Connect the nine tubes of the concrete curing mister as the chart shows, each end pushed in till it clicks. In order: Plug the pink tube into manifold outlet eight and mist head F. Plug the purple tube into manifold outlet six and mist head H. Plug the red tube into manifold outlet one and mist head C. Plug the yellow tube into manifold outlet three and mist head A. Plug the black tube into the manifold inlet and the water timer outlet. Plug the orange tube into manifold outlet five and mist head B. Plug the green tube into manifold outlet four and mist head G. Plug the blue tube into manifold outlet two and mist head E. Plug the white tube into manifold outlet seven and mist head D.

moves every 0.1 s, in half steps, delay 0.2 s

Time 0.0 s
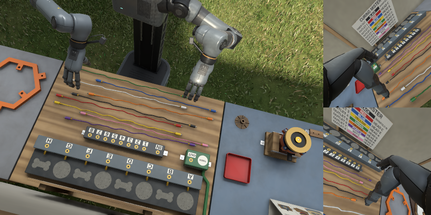C568 R438733377500600499463499407096t517487622i529606624m506607625r482607621e387707464 L556731366499600500538501593096t517513622i529394623m506393625r482393621e611741441

hold
R500496500 L500494500
R500484500e500484500 L500484500e500484500
R500468500e500466500 L500468500e500468502
R500454502e500454500 L500454502e500456500
R500446502e502452500 L500446502e500450496
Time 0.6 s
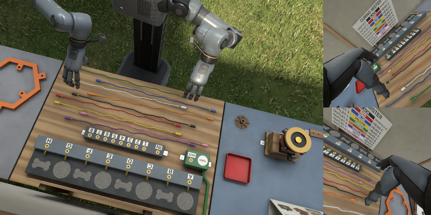C568 R438732377500600499463500407096t517487622i529606624m506607625r482607621e387706464 L556729366499600500538500593096t517513622i529394623m506393625r482393621e611740441

R500450500e502456500 L500450502e500454496
R500462500e500464500 L500462500e500462500
R500464500e500464500 L500462498e500462500
R500462500e500462500 L500462500e500462500
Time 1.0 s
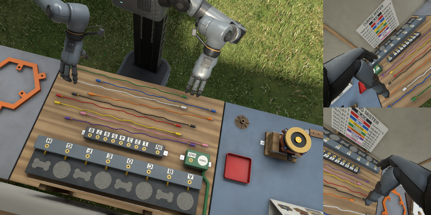C568 R438721377500600499463499407096t517487622i529606624m506607625r482607621e387696464 L556719366499600500538501593096t517513622i529394623m506393625r482393621e611730440

R500464500e500462500 L500464502e500464500
R500466502e500466500 L500466502e500466502
R500464502e498464500 L500464500e500464500
R500470500e498464500 L500470500e500466504
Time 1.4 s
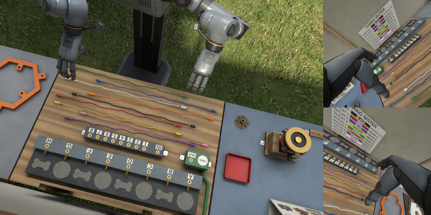C568 R438713377500600499463500407096t517487622i529606624m506607625r482607621e387688464 L556711366499600500538501593096t517513622i529394623m506393625r482393621e611722440

R498484500e498476500 L500484500e500480504
R500496500
hold
hold
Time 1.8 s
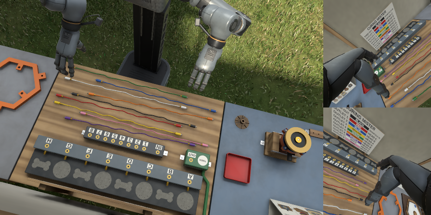C568 R438708377500600499463500407096t517487622i529606623m506607625r482607621e387681464 L556705366499600500538501593096t517513622i529394623m506393625r482393621e611715441

hold
hold
B500500505
B500500516
B500500532
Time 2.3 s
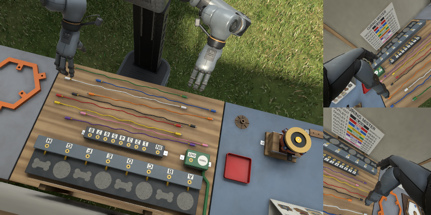C568 R438708377500600499463499407096t517487622i529606623m506607625r482607621e387681464 L556705366499600500538501593096t517513622i529394623m506393625r482393621e611716441

R504500498 L504500500 B500500546
L508500501 B500500558
R506498500 B500500566
R504498500 B500500571
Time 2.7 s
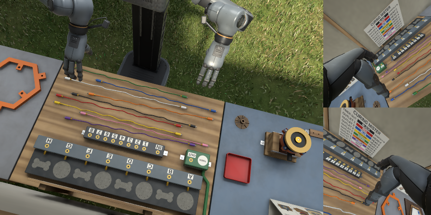C568 R448708372501600499471500404096t517487622i529606623m506607625r482607621e391681455 L567705371500600500530500595096t517513622i529394623m506393625r482393621e616716450

B500500574
B500500574
L500500502 B500500571
B500500565
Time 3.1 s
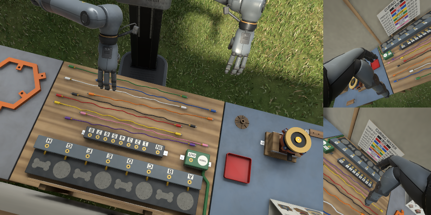C568 R479708364500600500491500400096t517487622i529606623m506607625r482607621e405681433 L595705387499600500510501600096t517513622i529394623m506393625r482393621e625716474

B500500555
L498498500 B500500543
R494500500 B500500529
L494498498 B500500515
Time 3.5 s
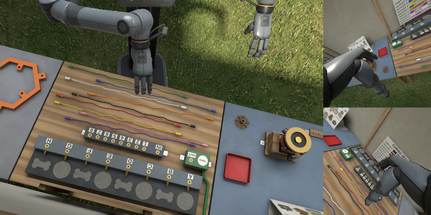C568 R505707362500600500509500400096t517487622i529606623m506607625r482607621e422681415 L615705406499600499492501600096t517513622i529394623m506393625r482393621e630716499

R492500499 L494498496 B504500503
B516500499
B531500499
B544500500
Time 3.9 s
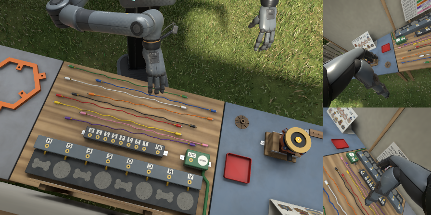C568 R516707362500600499516499401096t517487622i529606623m506607625r482607621e427681410 L622705414499600499484501599096t517513622i529394623m506393625r482393621e630716506

B552500500
L503506488 B555500500
B553500500
B546500500
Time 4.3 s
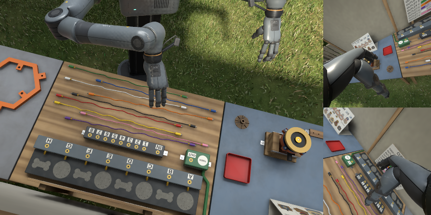C568 R518707345501600499516499401096t517487622i529606623m506607625r482607621e429681394 L625705397500600499485501599096t517513622i529394623m506393625r482393621e633716489

B534500500
B519500500
B505500496
B499500485
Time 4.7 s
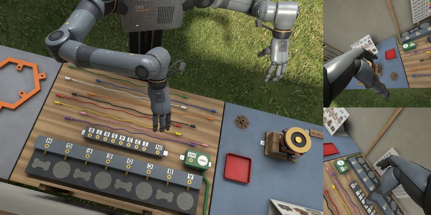C568 R521708324500600500516500401096t517487622i529606623m506607625r482607621e432681374 L628705376499600500485500599096t517513622i529394623m506393625r482393621e636716469

B499500468
L494498500 B500500451
R493504490 B500500439
B500500432
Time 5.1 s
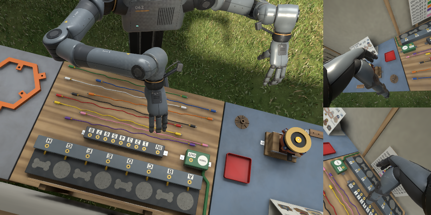C568 R516707325500600499512499401096t517487622i529606623m506607625r482607621e429681376 L624705372499600499489501599096t517513622i529394623m506393625r482393621e636716463

L496500498 B500500431
R499496508 B500500433
B500500441
B500500452
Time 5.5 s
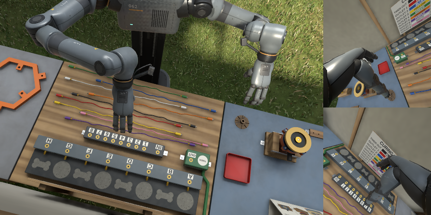C568 R486708324500600500493500400096t517487622i529606623m506607625r482607621e412681393 L602705350499600500508500600096t517513622i529394623m506393625r482393621e632715438

B500500467
R504502496 L504502498 B500500484
R506500498 L506500500
hold
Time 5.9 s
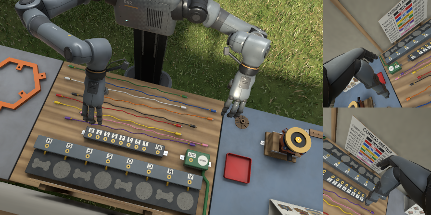C568 R464707330501600499478499402096t517487622i529606623m506607625r482607621e401681409 L583705338500600500523500597096t517513622i529394623m506393625r482393621e626715420

hold
L500500502
hold
hold
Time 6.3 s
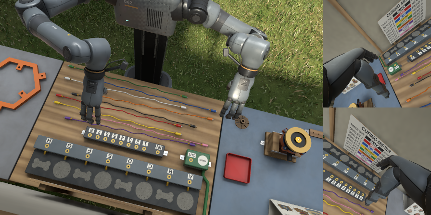C568 R464707330500600499477499403096t517487622i529606623m506607625r482607621e401681409 L583705337499600500523500597096t517513622i529394623m506393625r482393621e626715419

R500500500
hold
hold
hold
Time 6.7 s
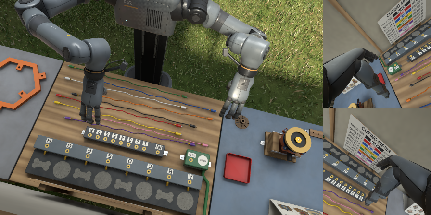C568 R464707330500600499477500403096t517487622i529606623m506607625r482607621e401681409 L583705338499600500523501597096t517513622i529394623m506393625r482393621e626716419

Lm500503500
Lm500519498r501513502
Lm500547484r504545493
Li500501500m500556461r505561469
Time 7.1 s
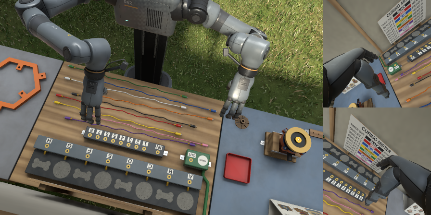C568 R465707330500600499477499403096t517487622i529606623m506607625r482607621e401681409 L583705338499600500523501597096t517513622i529394623m506394625r482393621e626716419

Lm500540455r503548451
Lm500516467r501522455
hold
Lm500501496
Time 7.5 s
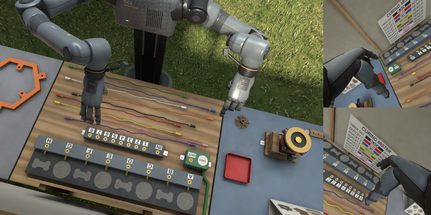C568 R465707330500600499477499403096t517487622i529606623m506607625r482607621e401681409 L583705338499600500523501597072t517513622i529395624m506453589r487455592e626716419

Lr500500497
Rm500497500
Rm500480498r501487501
Rm500453484r503461495
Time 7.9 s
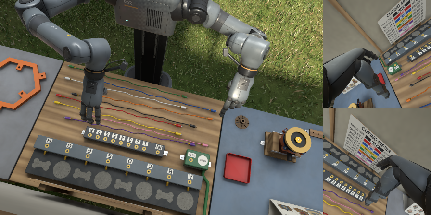C568 R464707330500600499477499403096t517487622i529606623m506607625r482607621e401681409 L583705338499600500523501597071t517513622i529395624m506456575r487460568e626716419

Ri500499500m500444461r505440469
Rm500460455r504449452
Rm500484467r501475453
hold
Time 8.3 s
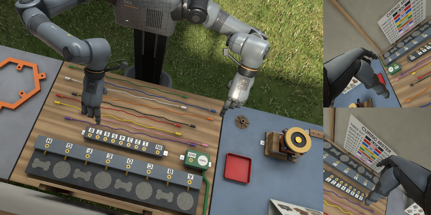C568 R464707330500600499477499403079t517487622i529606624m506560608r486566614e401681409 L583705338499600500523501597071t517513622i529395624m506456575r487459567e626716419

Rr500500491
Rr500500498
R502502500
R508506499500500496500r500500499
R518514497499498490500
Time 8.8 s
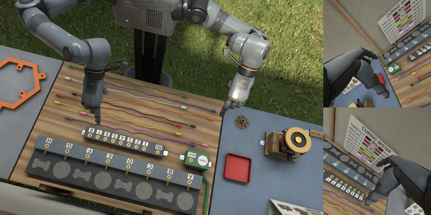C568 R464707330500600499477499403071t517487622i529605624m506544575r487541568e401681409 L583705338499600500523501597071t517513622i529395624m506456575r487459567e626716419

R528522496499496482500
R540528495500496476500
R552534495500498468500
R564538496501498460500e500540496
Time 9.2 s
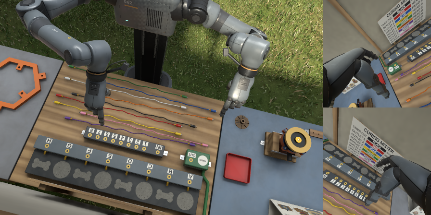C568 R468710330508600499479501402071t517487622i529605624m506544575r487541567e401683409 L583705338499600500523501597071t517513622i529395624m506456575r487459567e626716419

R572540499501498452500e496546500
R580538503504500444500e498556502
R586532506506502436500e502566502
R588522508509506428500e504576506
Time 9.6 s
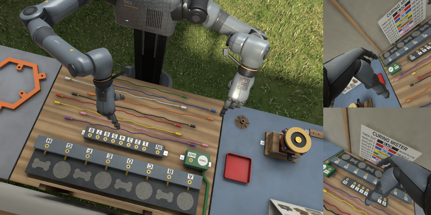C568 R483718329535594500482507402071t517487622i529605624m506544575r487541567e401692408 L583705338499600500523501597071t517513622i529395624m506456575r487459567e626716419

R584512507511510421500e503580512
R576500507516514415500e505584518
R562486504520520407500e509586523
R544472499524524401500e510590531
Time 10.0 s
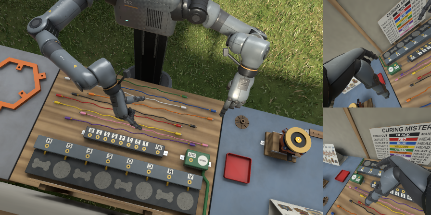C568 R503722330577564504486523404071t517487622i529605624m506544575r487541567e402707409 L583705338499600500523501597071t517513622i529395624m506456575r487459567e626716419

R520458493529528396500e514588535
R493442488535532390500e514580539
R463434482542532384500e512568539
R435434478544530379500e510556539
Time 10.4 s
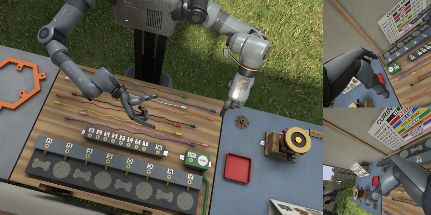C568 R513715330600508497493544411071t517487622i529605624m506544575r487541567e404725414 L583705338499600500523501597071t517513622i529395624m506456575r487459567e626716419

R409442474546530373500e510548537
R388464471548528371500e512546535
R373488474546528371500e512544535
R363518479542528370500e512542537
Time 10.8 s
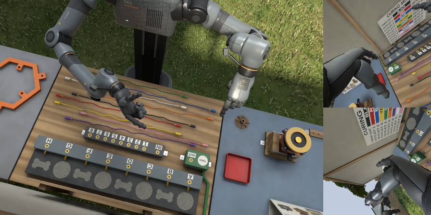C568 R502699325569436466524564427071t517487622i529605624m506544575r487541567e406737422 L583705338499600500523501597071t517513622i529395624m506456575r487459567e626716419

R359550487538530372500e514538537
R360576499534534374500e514536537
R369596514530538378500e514534537
R384610529526542383500e516532535
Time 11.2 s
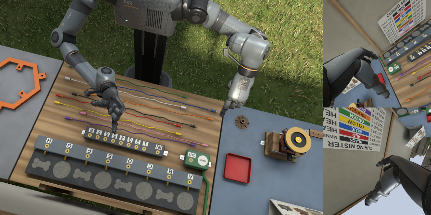C568 R472699318487426435565543438071t517487622i529605624m506544575r487541567e408745430 L583705338499600500523501597071t517513622i529395624m506456575r487459567e626716419

R399620542521546391500e514528533
R416620553518548401500e512522531
R434612560514548409500e510518527
R450602563509550418500e507514520
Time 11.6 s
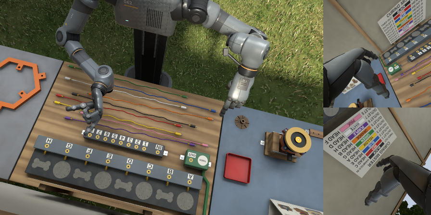C568 R442722322424483437564497424071t517487622i529605624m506544575r487541567e410751438 L583705338499600500523501597071t517513622i529395624m506456575r487459567e626716419

R462590566507550428500e505510514
R474578564506550438500e505508512
R484568563505548446500e503506508
R490556559505544456500e504504506
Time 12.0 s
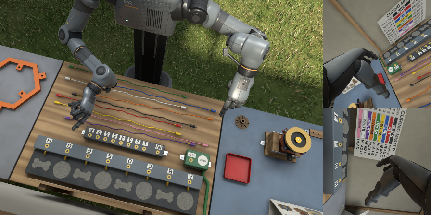C568 R429748335415542467524475406071t517487622i529605624m506544575r487541567e411755443 L583705338499600500523501597071t517513622i529395624m506456575r487459567e626716419

R493546554504538464500e502502506
R497536546504534472500e502502504
R499528540505528480500e502502502
R500520532505522484500e502502502
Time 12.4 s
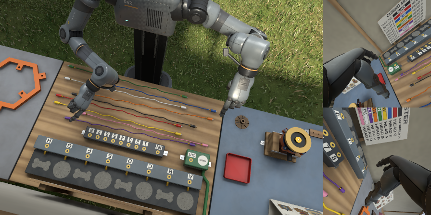C568 R425764351433574497479477405071t517487622i529605624m506544575r487541567e411755446 L583705338499600500523501597071t517513622i529395624m506456575r487459567e626716419

R501514522503516490500e502502502
R499508512500510494500e502500500
hold
hold
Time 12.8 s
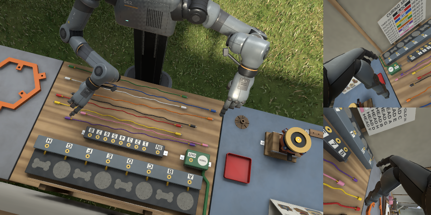C568 R426769358443581510461483409071t517487622i529605624m506544575r487541567e412756447 L583705338499600500523501597071t517513622i529395624m506456575r487459567e626716419

R500500500
hold
Rt500502501i499494502 L498502500t500498501i499506502
R500506500t500507502i499487502 L486514493498498496500t500493502i499513502
R500512500t500511502i499484499 L473532484497496492500t500489502i499516499
R500522500t500510501i499489497 L465558480495494486500t500490501i499511497
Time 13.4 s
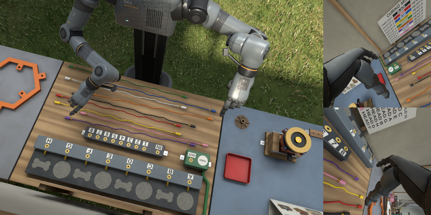C568 R426770359444582511459484410071t517487622i529605624m506544575r487541567e412756447 L583705338499600500523501597071t517513622i529395624m506456575r487459567e626716419

R500528500t500511498i500491490 L461582479493494484500t500489498i499509490
R500530500t500510493i499489485 L463594482491492481500t500490493i499511485
R500528502t500511488i499489488 L469598484491492481500t500489488i499511488
R500528502t500512486i499490494 L473598486491494481500t500488486i499510494
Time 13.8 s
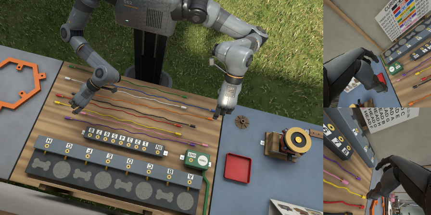C568 R426774359444582511459484410048t517500624i527586621m506544575r487541567e412757448 L576717333509600497520502598048t517500624i527414621m506456575r487459567e626714420

R500530502502500500500t500511490i499490499 L473600488491492483500t500489490i499510499
R500530500t500510495i500495500 L473602488489492481500t500489495i499506500
R500530500t500509498i500494499 L475602486489492481500t500491498i499506499
R500530500t500504499 L479602487491492481500t500496499
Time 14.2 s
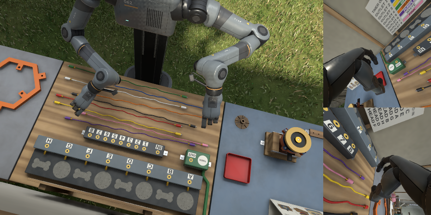C568 R426779359444582511459484410028t517514611i526573609m506544575r487541567e413757450 L571735330522597493515504599028t517486611i526427610m506456575r487459567e627712420

R500530500 L481602487491492481500
R500530500t500501500i500499500 L479602489491492483500t500499500i500501500
R500530502t500503500e498500502 L481600491491492483500t500498500
R500530502t500504500 L481602491491492481500t500496500
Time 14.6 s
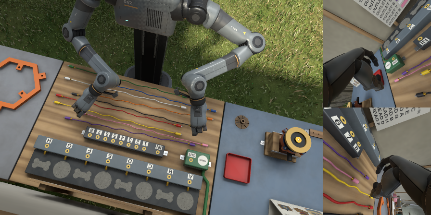C568 R426787359444582511459484410016t517523607i526566609m506544575r487541567e414758451 L566760327538592488509509599015t517477607i526434609m506456575r487459567e622719413

R498528500t500501500i500498500 L483600491491494481500t500499499i500502499m500500499r500500499
R498524500t500503499i499495498m500500498r500500498 L486590493493496486500t500499500i500500501m500500499
R500520500t500499500i500499500m500499500r500499500 L490574497497498492500t500499500i500502500
R502516502t500501500i500502500 L494554500498498496500t501495499i500504498m500500498r500500498e482520495
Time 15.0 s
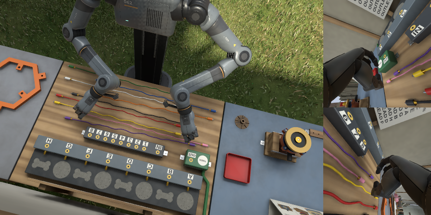C568 R426792359444582511459484410013t517526607i526566609m506544575r487541567e414759452 L563779325550586486505514599012t517474607i526435609m506456575r487459567e613734408

R502510502i500503501m500500501r500500501 L498536500t500499500i500499500m500500501r500500501
R500506500 L500520498m500500501r500500501
L500510500
L500504500
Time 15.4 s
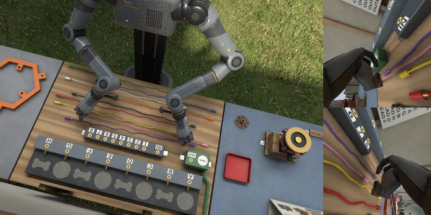C568 R426797359444582511459484410011t517527607i526565608m506543575r487540567e414759452 L561794324556582485504516599008t518471607i525438608m506456573r487459566e608739407

hold
hold
hold
R496506498504500506500
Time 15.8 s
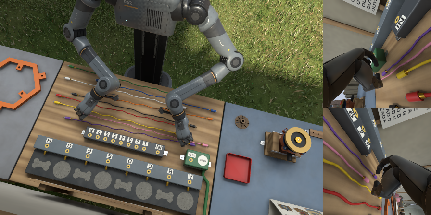C568 R426797359444582511459484410011t518527607i526565609m506544575r487540567e414759452 L561796324555582485504516599011t518473607i526434609m506456575r487459567e607740407

R494514496507500512500
R494520494511500517500
R494524494515502519500
R494528496517502521500
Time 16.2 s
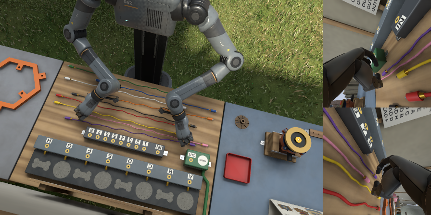C568 R425799358439578514460485410011t518527607i526565609m506544575r487540567e415759451 L561796324555582485504516599011t518473607i526434609m506456575r487459567e607740407

R496528496515500521500
R498526498509500513500
R500524500
R500518500
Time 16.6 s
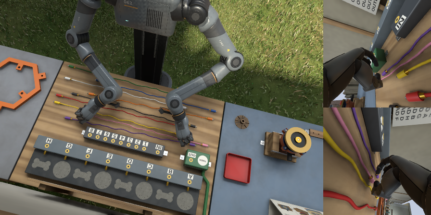C568 R423804358428566523461489408011t518527607i526565609m506544575r487540567e419759445 L561796324555582485504516599011t518473607i526434609m506456575r487459567e607740407

R500514502
R500510502
hold
Ri500500501
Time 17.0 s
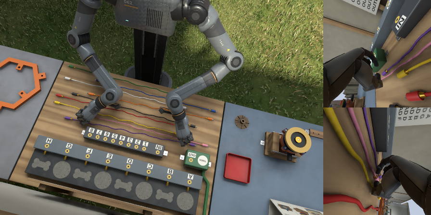C568 R423807358428565523461489409011t517527607i526565608m506544575r487540567e420760444 L561796324555582485504516599011t518473607i526434609m506456575r487459567e607740407

hold
Rt500502501i500499501
R504506500t500505500i500496500
R508502499i500495500
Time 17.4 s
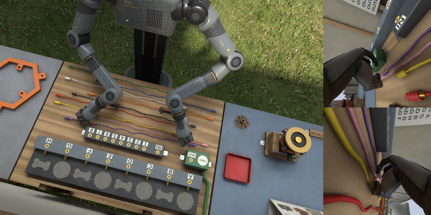C568 R423807358428566522461489409011t517527607i526565609m506544575r487540567e420760444 L561796324555582485504516599011t518473607i526434609m506456575r487459567e607740407

R510504499
R506508500i499495500
R504510502i500499500
R504512502t500497500i500498499
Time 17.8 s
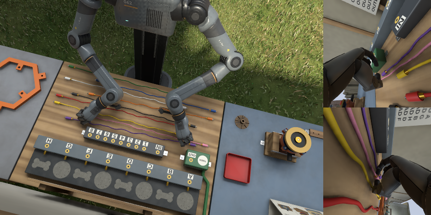C568 R424807357428566523461489409005t517532607i525562609m506544575r487540567e421760443 L561796324555582485504516599011t518473607i526434609m506456575r487459567e607740407

Rt501503498i500493496m500500498r500500498
Rt501510496i499487494m500500497r500500497
Rt502515493i499483491m500500497r500500497
Rt502513494m500500497r500500497
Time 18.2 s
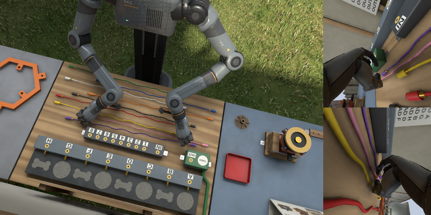C568 R424807357428566522461488409003t518533606i525560608m506544574r487540566e421760443 L561796324555582485504516599011t518473607i526434609m506456575r487459567e607740407

Ri499485492m500500497r500500497
Rm500500497r500500497
Rt503513494i499484491m500500497r500500497
R502508506m500500497r500500497
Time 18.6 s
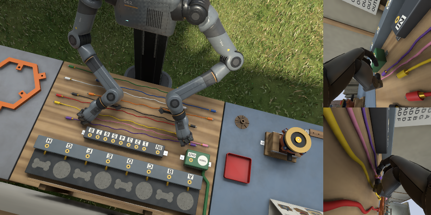C568 R424807357428566522461488409000t517535606i525559608m506544570r487540562e421760443 L561796324555582485504516599011t518473607i526434609m506456575r487459567e607740407

R495498508e488494501
R487486509t503514493i499483490m500500497r500501498
R467478510
R449476513500500502500t502511495i499486493m500500497r500501499
